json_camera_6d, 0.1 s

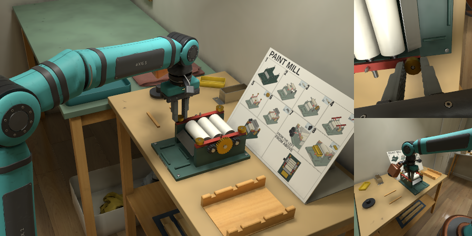R 9 -7 1352, -1 84 55, -86 28 -43, 23. Camera 844, 1 -84 -55
{"arm": {"position": [0.009, -0.007, 1.352], "rotation": [0.515, 0.470, -0.717, -0.857, 0.277, -0.435], "gripper": 0.023}}

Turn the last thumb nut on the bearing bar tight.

{"arm": {"position": [0.009, -0.007, 1.353], "rotation": [-0.139, 0.538, -0.831, -0.990, -0.083, 0.112], "gripper": 0.013}}
